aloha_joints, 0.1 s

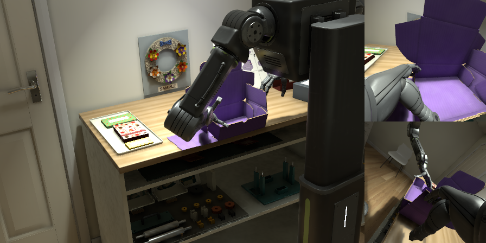R joints 39 73 -77 113 119 -30 -75, 366 -191 969, 5 25 -97, 20 94 26, 73, tips 13 -5 104, 18 79 106, 4 81 105, -11 83 102, -23 81 89. L joints 2 43 -47 107 19 -16 75, 403 73 907, 4 -76 -64, -100 -2 -3, 81, tips 14 30 91, 18 -106 93, 6 -108 93, -10 -109 90, -25 -101 75. Torso joints 881. Base. Camera -880 991 1597, 79 -47 -40, -53 -84 -7
[0.043, 0.756, -0.823, 1.865, 0.339, -0.282, 1.301, 1.00, 0.014, 0.030, 0.091, 0.018, -0.106, 0.093, 0.006, -0.108, 0.093, -0.010, -0.109, 0.090, -0.025, -0.101, 0.075, 0.689, 1.268, -1.337, 1.977, 2.072, -0.524, -1.314, 0.90, 0.013, -0.005, 0.104, 0.018, 0.079, 0.106, 0.004, 0.081, 0.105, -0.011, 0.083, 0.102, -0.023, 0.081, 0.089, 0.881, 0.000, 0.000, 0.000]

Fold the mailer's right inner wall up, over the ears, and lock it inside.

[0.047, 0.744, -0.810, 1.849, 0.339, -0.280, 1.304, 1.00, 0.013, 0.026, 0.094, 0.018, -0.103, 0.095, 0.003, -0.104, 0.096, -0.010, -0.104, 0.094, -0.025, -0.101, 0.075, 0.703, 1.242, -1.326, 1.943, 2.082, -0.569, -1.329, 0.80, 0.013, 0.001, 0.104, 0.018, 0.077, 0.105, 0.004, 0.076, 0.105, -0.011, 0.078, 0.102, -0.023, 0.078, 0.090, 0.881, 0.000, 0.000, 0.000]
